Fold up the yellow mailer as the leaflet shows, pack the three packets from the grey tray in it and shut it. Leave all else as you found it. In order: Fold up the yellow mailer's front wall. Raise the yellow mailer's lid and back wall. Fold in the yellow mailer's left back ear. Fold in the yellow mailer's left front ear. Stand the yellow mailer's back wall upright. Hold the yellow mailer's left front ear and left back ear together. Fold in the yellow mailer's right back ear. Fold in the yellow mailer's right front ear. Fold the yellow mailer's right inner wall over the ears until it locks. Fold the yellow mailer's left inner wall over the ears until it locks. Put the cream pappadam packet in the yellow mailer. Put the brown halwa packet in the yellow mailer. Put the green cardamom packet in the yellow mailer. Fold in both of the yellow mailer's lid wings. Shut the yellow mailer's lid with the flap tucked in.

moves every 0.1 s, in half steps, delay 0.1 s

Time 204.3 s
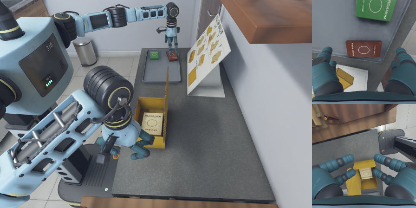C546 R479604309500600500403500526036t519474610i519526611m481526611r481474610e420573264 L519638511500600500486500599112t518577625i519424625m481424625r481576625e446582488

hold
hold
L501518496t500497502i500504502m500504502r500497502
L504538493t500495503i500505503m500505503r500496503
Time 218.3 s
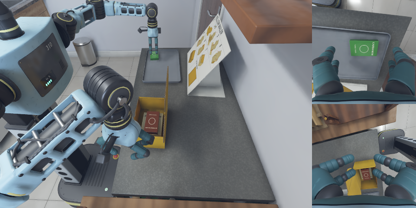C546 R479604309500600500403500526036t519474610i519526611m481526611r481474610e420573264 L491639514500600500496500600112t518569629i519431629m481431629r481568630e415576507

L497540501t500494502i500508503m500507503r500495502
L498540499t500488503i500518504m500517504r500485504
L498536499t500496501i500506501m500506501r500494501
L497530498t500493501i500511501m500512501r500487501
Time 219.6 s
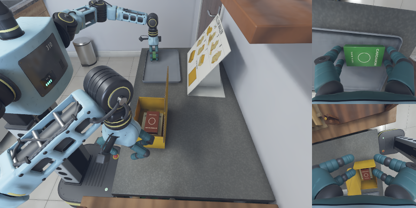C546 R479604309500600500403500526036t519474610i519526611m481526611r481474610e420573264 L492652514500600500496500600100t518558631i519442631m481442631r481558631e417579506

Lt500494501i500504500m500504500r500496500
Lt500494501i500504500m500504500r500496500
Lt500495500i500504500m500504500r500496500
Lt500501500i500499500m500499500r500496500
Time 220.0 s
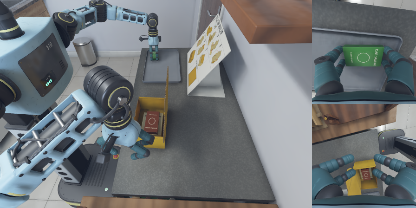C546 R479604309500600500403500526036t519474610i519526611m481526611r481474610e420573264 L492652514500600500496500600087t518550631i519447631m481447631r481552631e417579506

Lr500496500
Lr500495500
Lt500491500i500513501m500513501r500488501
Lt500481499i500528500m500528500r500475499
Lt500475498i500539497m500539497r500464496
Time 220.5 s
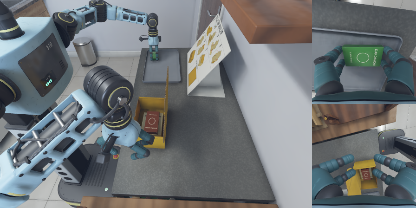C546 R479604309500600500403500526036t519474610i519526611m481526611r481474610e420573264 L492652514500600500496500600087t518550631i519446631m481446631r481549631e417579506

Lr500464495
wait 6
L497492498
L497484498
L498472499
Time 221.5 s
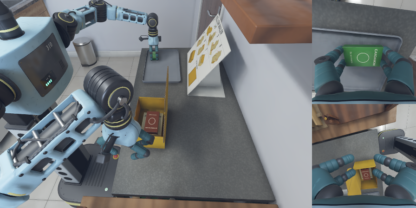C546 R479604309500600500403500526036t519474610i519526611m481526611r481474610e420573264 L492651514500600500496500600082t518547631i519449631m481449631r481547631e417579506

L498458499
L497436491
L498418474
L498422431500502500500
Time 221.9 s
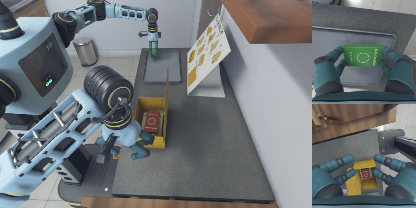C546 R479604309500600500403500526036t519474610i519526611m481526611r481474610e420573264 L492643513500600500496500600082t518547631i519449631m481449631r481547631e416577507

L496440388500506500500
L495460357
L496472345499508502500
L496478341497508501500
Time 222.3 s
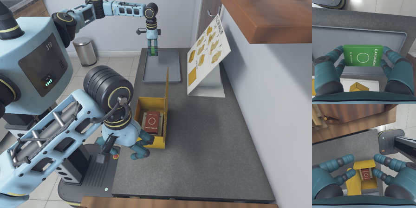C546 R478604309500600500403500526036t519474610i519526611m481526611r481474610e421573265 L491633494500600501498499600082t518547631i519449631m481449631r481547631e415576507

L496480341497508501500
L495480340497506501500e563524475
L496480338497506501500e573524467
L496480338497508501500e581524458
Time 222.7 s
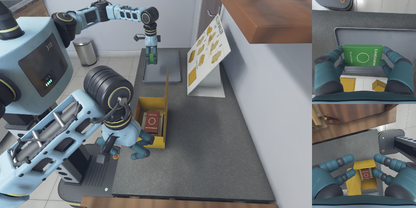C546 R479604309500600500403500526036t519474610i519526611m481526611r481474610e421573265 L490630466500600501503499600082t518547631i519449631m481449631r481547631e422579504

L495480340497508501500
L496482341
L496484341500506500500
L498488342
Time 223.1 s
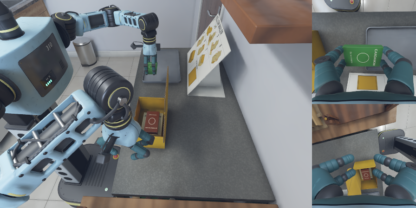C546 R479604309500600500403500526036t519474610i519526611m481526611r481474610e420573264 L490626438500600500507500600082t518547631i519449631m481449631r481547631e437584496

L499494340
L501498341e582506389
L501500341e573486388
L500498343e563482381
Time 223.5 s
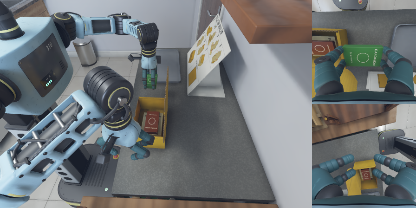C546 R479604308500600500403500526036t519474610i519526611m481526611r481474610e420573264 L490625409499600501508499600082t518547631i519449631m481449631r481547631e453587477

L500498343e552486373
L500500343
L502506350
L501524385497500498500
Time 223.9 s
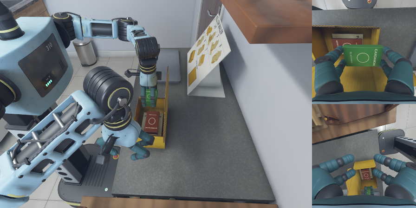C546 R479604308500600500403500526036t519474610i519526611m481526611r481474610e420573264 L490626381499600502508498600082t518547631i519449631m481449631r481547631e463584454

L500540428
L498538470
L500520493
hold
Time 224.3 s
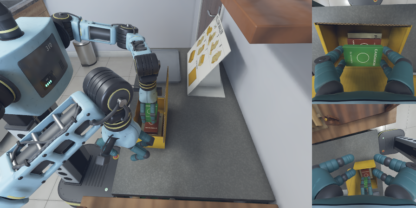C546 R479604308500600500403500526036t519474610i519526611m481526611r481474610e420573264 L490631368499600501508499600082t518547631i519449631m481449631r481547631e465586440

hold
hold
hold
hold
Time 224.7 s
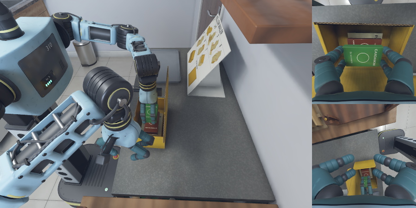C546 R478604308500600500403500526036t519474610i519526611m481526611r481474610e420573264 L490632368500600500508500600082t518547631i519449631m481449631r481547631e465586440

L499500504
L498500506
hold
hold
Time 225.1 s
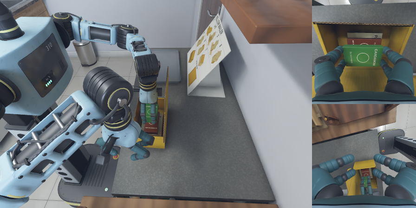C546 R479604308500600500403500526036t519474610i519526611m481526611r481474610e420573264 L490632368500600500508500600082t518547631i519449631m481449631r481547631e464586440

hold
L498520503
L498540503
L498556503
L499556502
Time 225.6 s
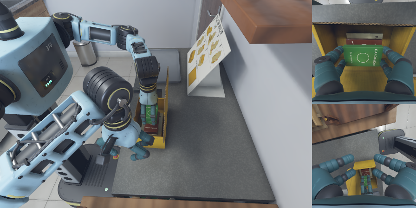C546 R478604308500600500403500526036t519474610i519526611m481526611r481474610e420573264 L490635369500600500508500600082t518547631i519449631m481449631r481547631e464588440

L499544502
L498528503
L498514503
L498508503
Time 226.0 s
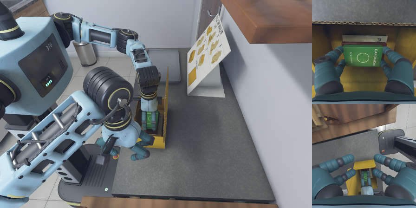C546 R479604308500600500403500526036t519474610i519526611m481526611r481474610e420573264 L490643369500600500508500600082t518547631i519449631m481449631r481547631e463592440

hold
hold
L499500502
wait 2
Lt500489501i500519501m500519501r500482500
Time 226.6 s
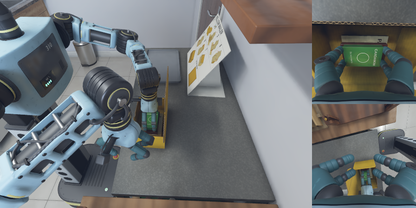C546 R478604308500600500403500526036t519474610i519526611m481526611r481474610e420573264 L490644369500600500508500600082t518547631i519449631m481448631r481547631e463592440

Lt500499500i500499500m500499500r500499500
Lt500502500i500498500m500498500r500502500
Lt500504500i500496500m500496500r500504500
Lt500512500i500491500m500491500r500511500
Lt500514500i500488500m500488500r500514500
Lt500509500i500494500m500494500r500509500
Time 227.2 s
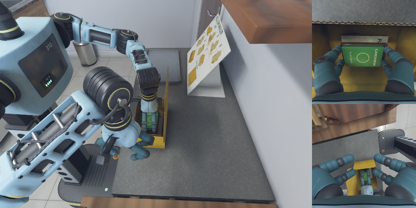C546 R479604308500600500403500526036t519474610i519526611m481526611r481474610e420573264 L490645369500600500508500600094t518553631i519443631m481443631r481552631e463592440

Lt500502500i500501500m500501500
hold
hold
L498494503
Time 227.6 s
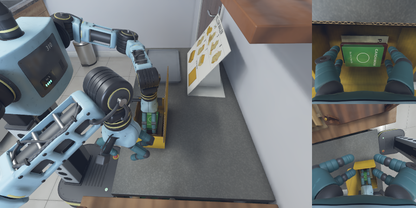C546 R478604308500600500403500526036t519474610i519526611m481526611r481474610e420573264 L490645369500600500508500600107t518561631i519439631m481439631r481562631e463592440

L498488503
L499464502
L499430502
L498400518500508500500e511452512
